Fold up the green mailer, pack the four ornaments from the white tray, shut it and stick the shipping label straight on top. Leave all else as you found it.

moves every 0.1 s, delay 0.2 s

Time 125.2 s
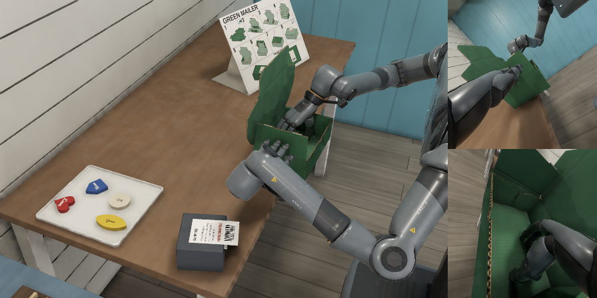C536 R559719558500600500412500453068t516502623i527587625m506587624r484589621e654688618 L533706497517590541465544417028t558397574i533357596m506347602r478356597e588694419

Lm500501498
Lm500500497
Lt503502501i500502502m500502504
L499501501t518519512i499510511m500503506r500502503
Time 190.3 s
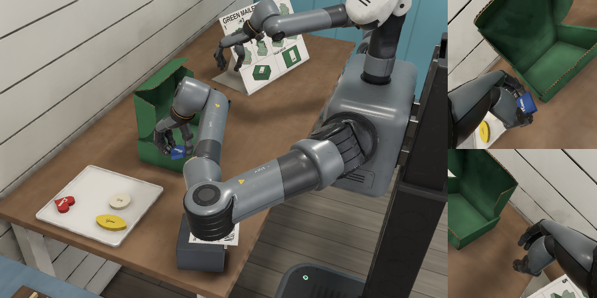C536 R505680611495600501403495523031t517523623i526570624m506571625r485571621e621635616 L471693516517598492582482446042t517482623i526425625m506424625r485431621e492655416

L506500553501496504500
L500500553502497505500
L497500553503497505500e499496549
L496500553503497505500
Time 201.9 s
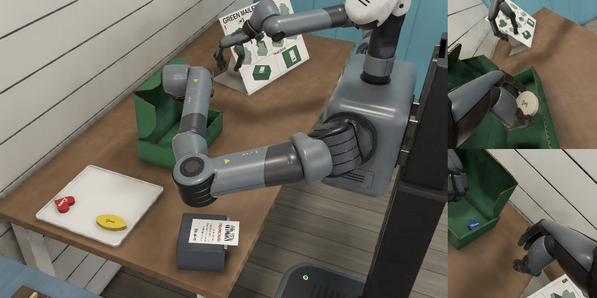C536 R505680611495600501403495523031t517523623i526570624m506571625r485571621e621635616 L478694551502600496486496401051t517487623i527419625m506421625r485426621e486660442

L499538498
L500528499
L500520499
L500511499
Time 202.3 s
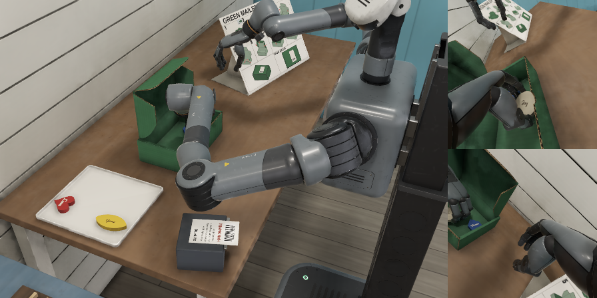C536 R505680611495600501403495523031t517523623i526570624m506571625r485571621e621635616 L478712554500600498484498401051t517487623i527419625m506421625r485426621e488667444

hold
hold
hold
Lt501490499i500506499m500505499
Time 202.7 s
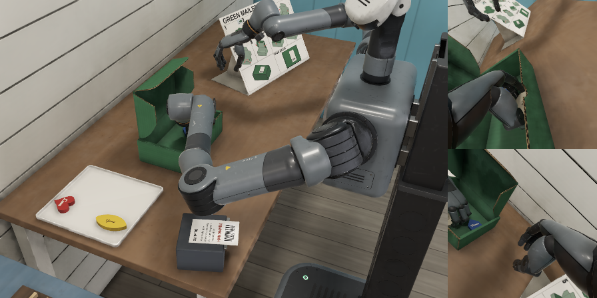C536 R505680611495600501403495523031t517523623i526570624m506571625r485571621e621635616 L478717554500600499484499401051t517487623i527419625m506421625r485426621e489669444

Lt500497500i500502500m500502500
Lt500501500i500499500m500499500r500499500
Lt500501500i500498500m500498500r500498500
Lt500501500i500498500m500498500r500497500
Lt500502500i500497500m500498500r500497500
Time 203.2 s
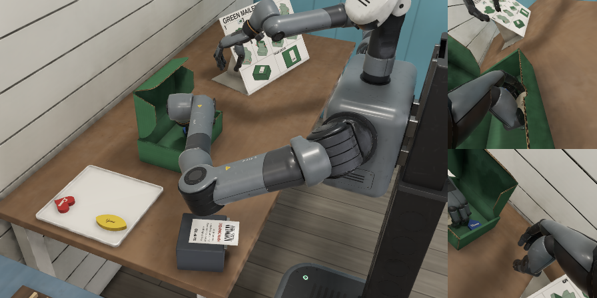C536 R505680611495600501403495523031t517523623i526570624m506571625r485571621e621635616 L478717554500600499484499401053t517489624i527418625m506421625r485426621e489669444

Lt500505500i500495500m500494500r499493500
Lt500504500i500497500r499490500
Li500499500
hold
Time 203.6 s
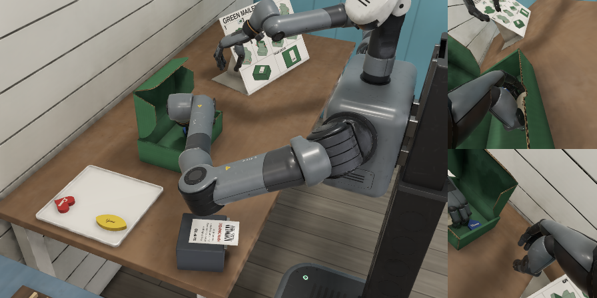C536 R505680611495600501403495523031t517523623i526570624m506571625r485571621e621635616 L478717554500600499484499401059t517491624i527415625m506417625r485422621e489669444

hold
hold
L500484500
L500468500
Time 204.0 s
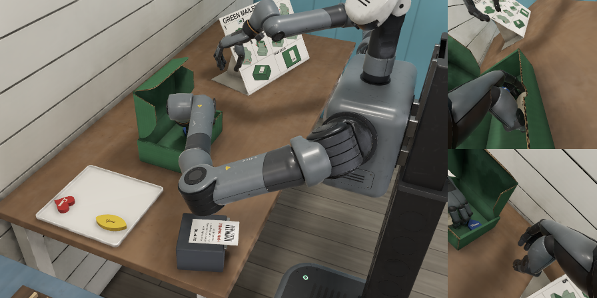C536 R505680611495600501403495523031t517523623i526570624m506571625r485571621e621635616 L478717554500600499484499401064t517494624i527413625m506413625r484414621e489669444

L500456500
L500452498
L497460484498501497500
L493472469497502494500
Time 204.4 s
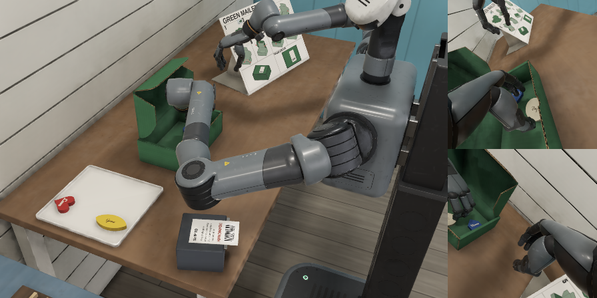C536 R505680611495600501403495523031t517523623i526570624m506571625r485571621e621635616 L478703554500600499484499401064t517494624i527413625m506413625r484413621e487665443

L491486457496502491500e501490471
L489496450496502490500e504493466
L487501449497502492500
L484501449497502495500
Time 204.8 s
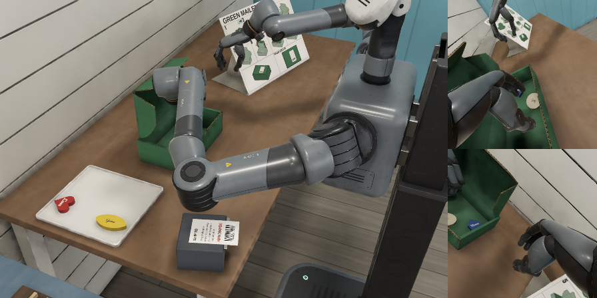C536 R505680611495600501403495523031t517523623i526570624m506571625r485571621e621635616 L476692540509599494482496402064t517494624i527413625m506413625r484413621e486659436

L481501450498503497500
L478501451499503498500
L475502452500503500500
L472502454500503501500
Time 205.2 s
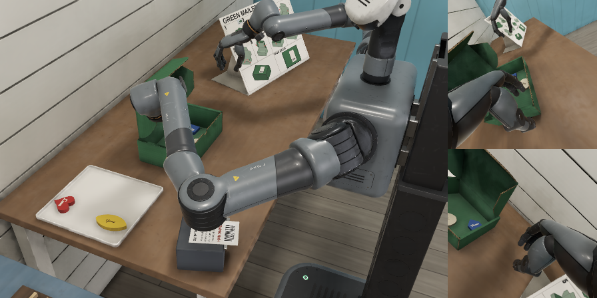C536 R505680611495600501403495523031t517523623i526570624m506571625r485571621e621635616 L469692518515599492478495403064t517494624i527413625m506413625r484413621e490657421

L468502458501502502500e507493484
L464502462501502503500e505493489
L461502464501502504500
L460503465501502504500
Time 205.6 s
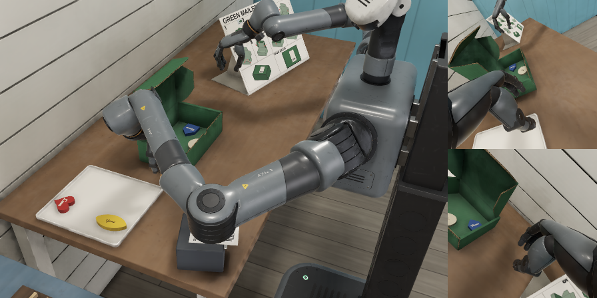C536 R505680611495600501403495523031t517523623i526570624m506571625r485571621e621635616 L456693499512599493474496403064t517494624i527413625m506413625r484413621e494655411

L461503465501502504500
L462502465502502504500
L461501466502502505500
L462502467501502505500
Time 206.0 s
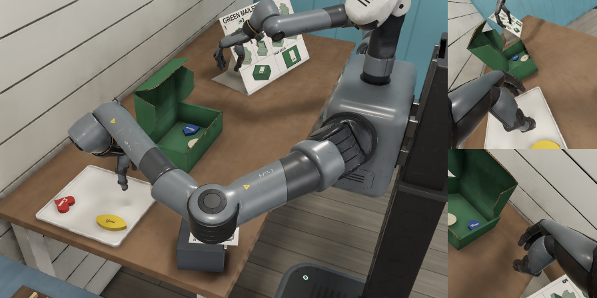C536 R505680611495600501403495523031t517523623i526570624m506571625r485571621e621635616 L438694483506600496471498404064t517494624i527413625m506413625r484413621e494654410

L468502472501501504500
L477501480500501503500
L488501489
L496500497500500501500
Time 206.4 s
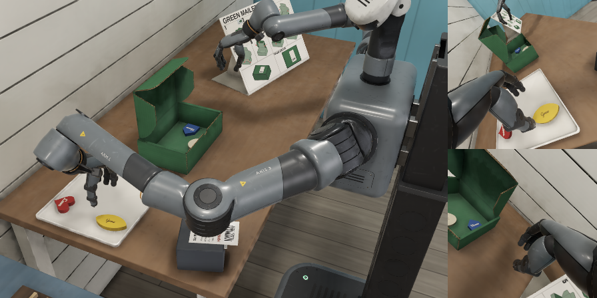C536 R505680611495600501403495523031t517523623i526570624m506571625r485571621e621635616 L423694471501600499469499405064t517494624i527413625m506413625r484413621e492654414

hold
hold
L505512499i500499500r500499500e504502493
L509525500e506507490
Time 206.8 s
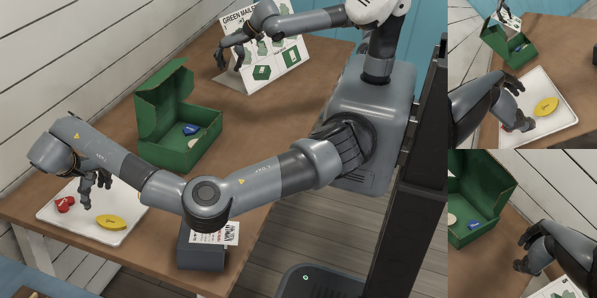C536 R505680611495600501403495523031t517523623i526570624m506571625r485571621e621635616 L421695469500600499468499405064t517494624i527413625m506413625r484413621e491654416

L512533500e507511489
L512535500
L509530500
L504523501
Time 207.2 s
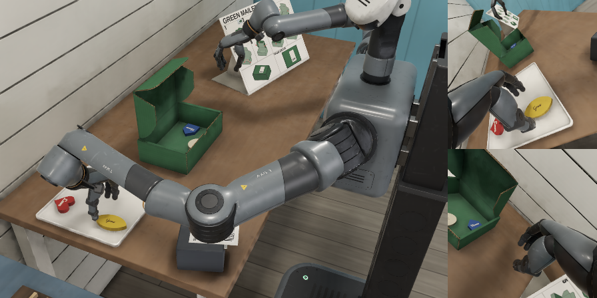C536 R505680611495600501403495523031t517523623i526570624m506571625r485571621e621635616 L425706469500600498469498405064t517494624i527413625m506413625r484413621e493656412

L501519500
L501517500
L501511500
hold
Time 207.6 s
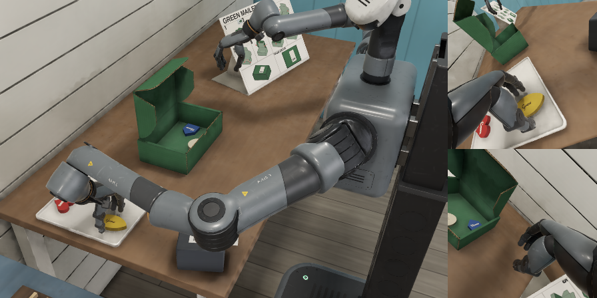C536 R505680611495600501403495523031t517523623i526570624m506571625r485571621e621635616 L426716469500600499469499405064t517494624i527413625m506413625r484413621e495661411

Lm500499500
hold
L500501500499500500500t500497500i500502500m500503500r500503500
Lt500495500i500504500m500505500r500505500
Lt500495500
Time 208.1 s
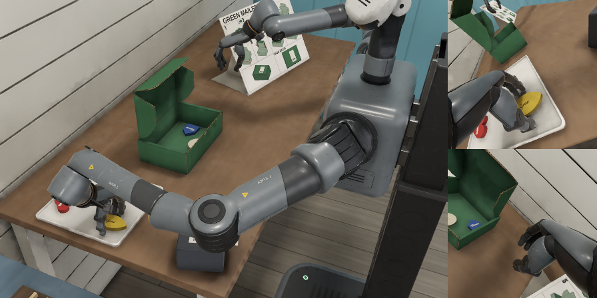C536 R505680611495600501403495523031t517523623i526570624m506571625r485571621e621635616 L427717469500600499469499405064t517494624i527412625m506413624r484413621e495662411

Lt500495500i500504500m500505500r500505500
Lt500496500i500505500m500505500r500505500
Lt500496500m500505500r500505500
Lt500496500i500505500m500505500r500505500
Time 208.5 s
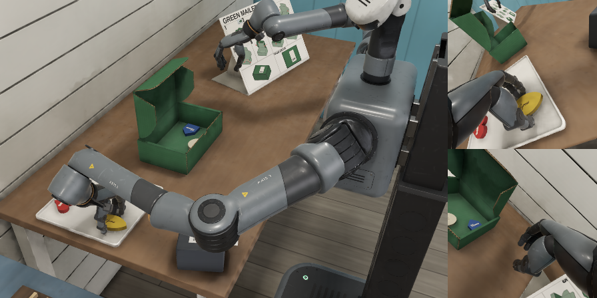C536 R505680611495600501403495523031t517523623i526570624m506571625r485571621e621635616 L427717469500600499469499405055t517488624i527414625m506419624r484419621e495662411

Lt500496500i500505500m500505500r500505500
L499501499t500496500m500505500r500505500
Lt500496500i500505500m500505500r500505500
Lt500501500i500505500m500499500r500505500
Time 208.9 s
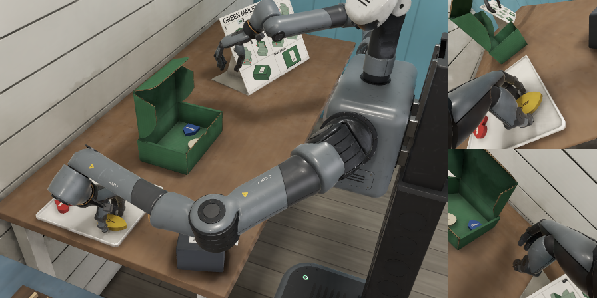C536 R505680611495600501403495523031t517523623i526570624m506571625r485571621e621635616 L427717469500600499469499405046t517484624i527418625m506425624r485425621e495662411

Lm500499500r500505500
Li500505500r500505500
Li500505500r500505500
Li500505500r500505500
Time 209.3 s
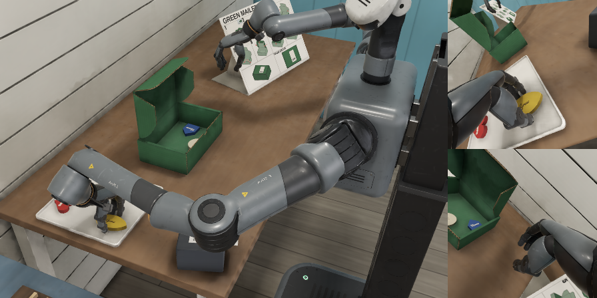C536 R505680611495600501403495523031t517523623i526570624m506571625r485571621e621635616 L427717469500600499469499405045t517485624i526421625m506425625r485431621e495662411

Li499505500r501506500
Li499505500r501506500
Li499506500r500503500
Li499506500r500500499
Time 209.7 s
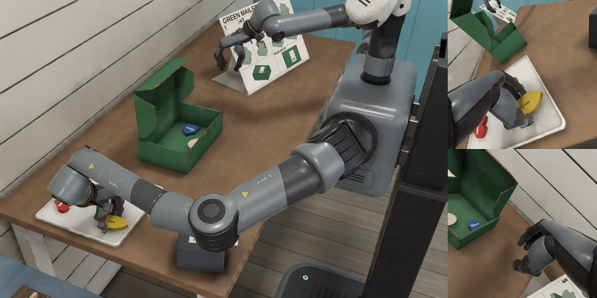C536 R505680611495600501403495523031t517523623i526570624m506571625r485571621e621635616 L427717469500600499469499405044t517485624i526425625m506425625r486437621e495662411

Lt500496500i500502500m500501500r499494499
Lt500490499i500504499m500502499
Lt500485498i500507498m500504499
Lt501485498i499508498
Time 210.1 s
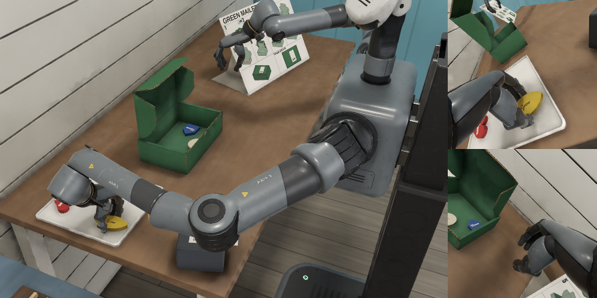C536 R505680611495600501403495523031t517523623i526570624m506571625r485571621e621635616 L427717469500600499469499405043t517486624i526427625m506425625r486435621e495662411

Lt502486498i499511498m500504500r500501500
hold
hold
L501484500r500501500
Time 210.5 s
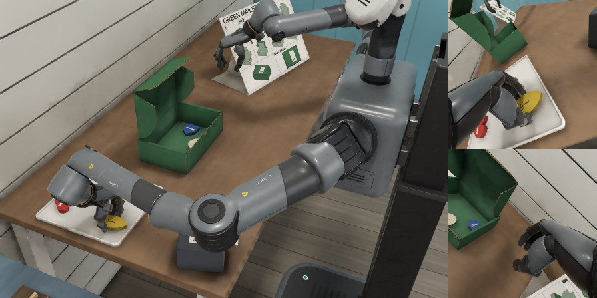C536 R505680611495600501403495523031t517523623i526570624m506571625r485571621e621635616 L427717469500600499469499405039t516482623i526426625m506427624r486433621e495662411

L504469503500498500500
L514466514499493499500
L527472524497487497500e509485481
L533479530497484497500e510486481
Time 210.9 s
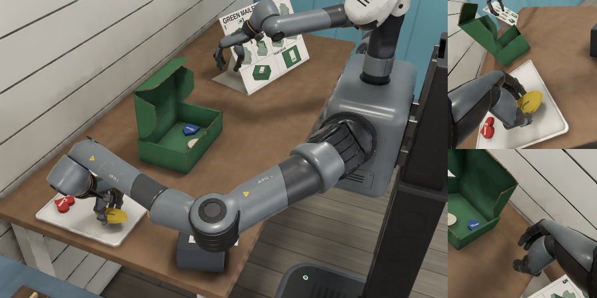C536 R505680611495600501403495523031t517523623i526570624m506571625r485571621e621635616 L428709470500600498471498404039t516483623i526427625m506427625r486434621e496660410

L535485532498483496500e510489484
L536487533498482496500e508489487
L536487533497482496500
L537486533497482496500
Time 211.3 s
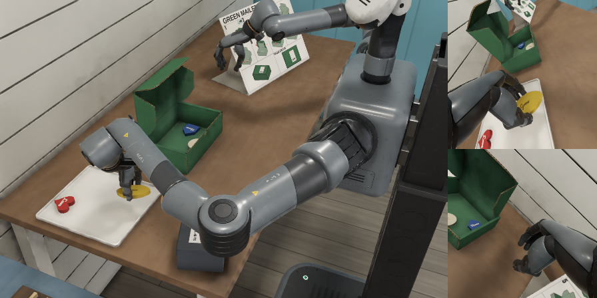C536 R505680611495600501403495523031t517523623i526570624m506571625r485571621e621635616 L443701483506600494495494400039t516483623i526427625m506427625r486434621e500654402

L536486532498483496500
L534489532498482496500t503486498m500503499r500501500
L529491533498482497500
L525494533498482498500
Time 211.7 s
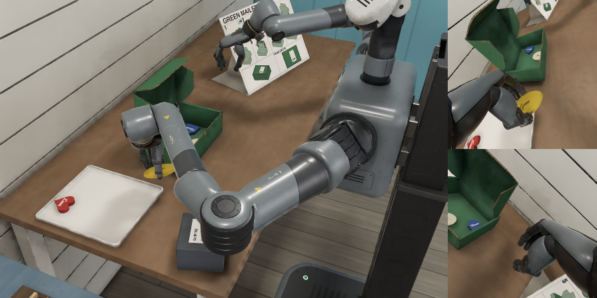C536 R505680611495600501403495523031t517523623i526570624m506571625r485571621e621635616 L459695497513599491521489403039t516483623i526427625m506427625r486434621e501650400

L521496533498482500500
L518498533498482500500
L516499533498482500500
L514500533497482501500
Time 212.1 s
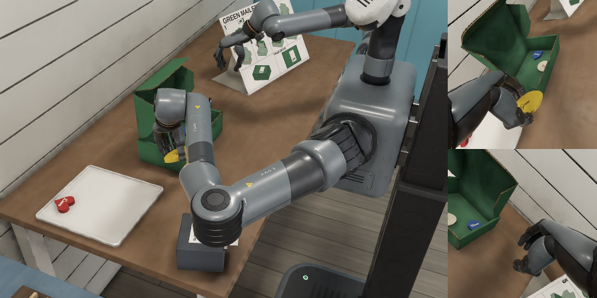C536 R505680611495600501403495523031t517523623i526570624m506571625r485571621e621635616 L469693512516598491547485413039t517483624i526427625m506428624r486435621e497652406

L512500533497482502500
L506500536499483503500
L498500538500483505500
L488500540501483506500
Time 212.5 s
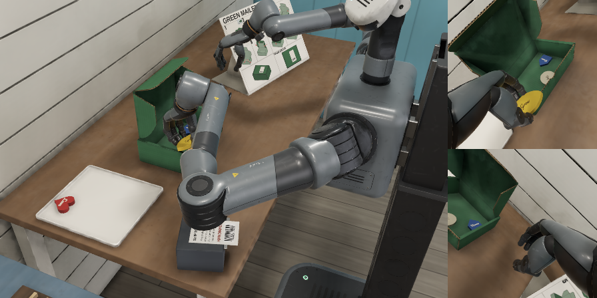C536 R505680611495600501403495523031t517523623i526570624m506571625r485571621e621635616 L475692526517598492569483430039t517483624i526427625m506428624r486435621e490655420

L480501541502484508500e493500545
L476505541502485509500e496499545
L477511538502486508500e500503541
L485528524502491505500e503512525
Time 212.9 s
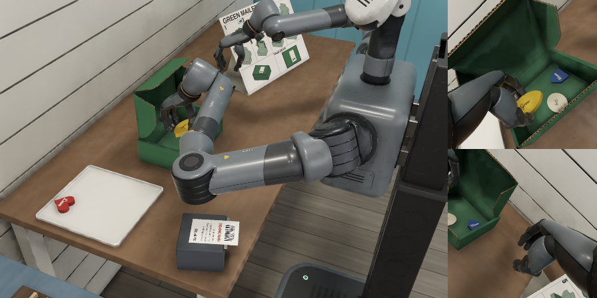C536 R505680611495600501403495523031t517523623i526570624m506571625r485571621e621635616 L468693544508600497586491449039t517483624i526427625m506428624r486435621e485657440

L493544509502497503500e505519507
L498545500
L500536498
L500527498500500500500
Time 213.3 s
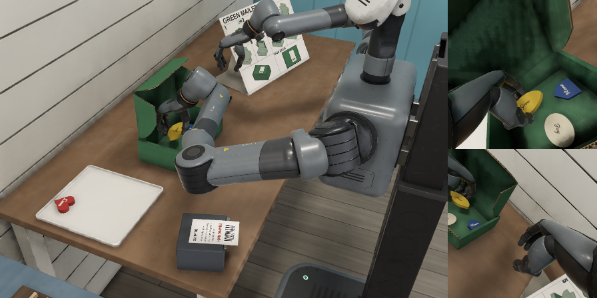C536 R505680611495600501403495523031t517523623i526570624m506571625r485571621e621635616 L462706553502600499591498459039t517483624i526427625m506428624r486435621e486661452

L500519499
L500511499
hold
hold
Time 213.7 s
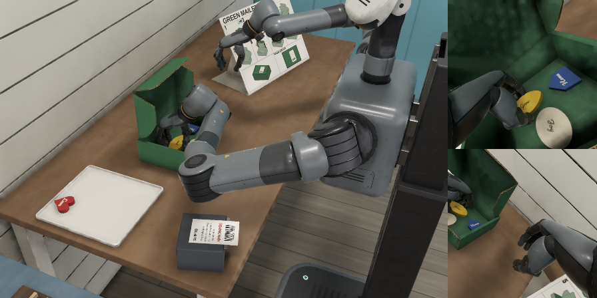C536 R505680611495600501403495523031t517523623i526570624m506571625r485571621e621635616 L462717553502600499591498459039t517483624i526427625m506428624r486435621e488667451

L500500500
Lt502490499i499508499
Lt501496500i500503500m500501500
Lt500501500i500499500m500499500r500499500
Lt500501500i500499500m500498500r500498500
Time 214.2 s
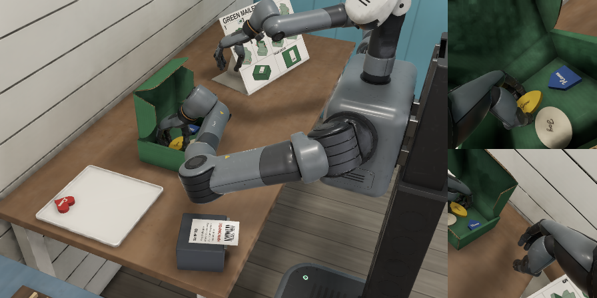C536 R505680611495600501403495523031t517523623i526570624m506571625r485571621e621635616 L462717553502600500591498459039t517483624i526427625m506428624r486435621e488668451

Lt500502500i500498500m500498500r500497500
Lt500502500i500498500m500497500r500497500
Lt500505500i501494500m500494500r499493500
Lt500503500r499488500
Lt500501500i500497500r499489500
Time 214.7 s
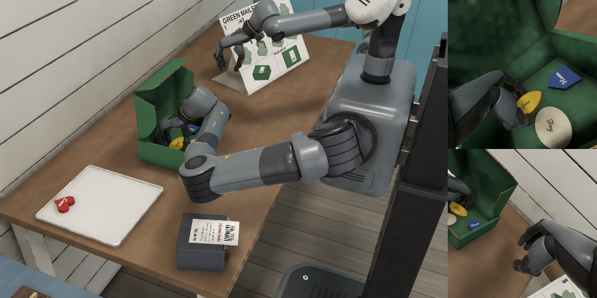C536 R505680611495600501403495523031t517523623i526570624m506571625r485571621e621635616 L462717553502600500591498459044t517485624i526424625m506425625r486432621e488668451

Li500500499
Lt499499500
hold
hold
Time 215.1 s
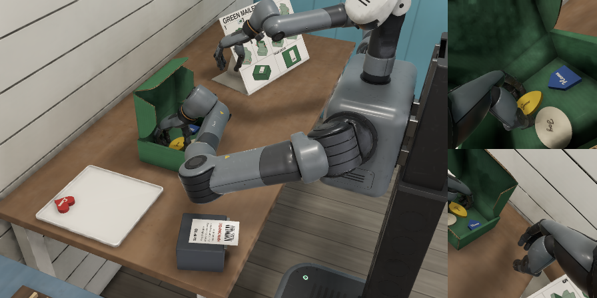C536 R505680611495600501403495523031t517523623i526570624m506571625r485571621e621635616 L462717553502600500591498459052t517488624i527420625m506420625r485421621e488668451

L500485500t500499500
L500469500e495485500
L500457500e493478501
L501453498499499500500
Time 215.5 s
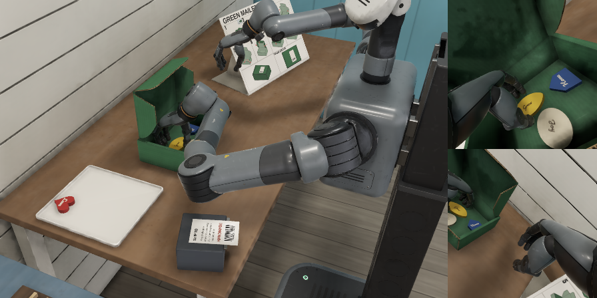C536 R505680611495600501403495523031t517523623i526570624m506571625r485571621e621635616 L462713553502600500591498459051t517487624i527420624m506420625r484420621e488667451

L507459488498497498500
L514470476498495495500
L520485466497493493500
L523495459495491492500
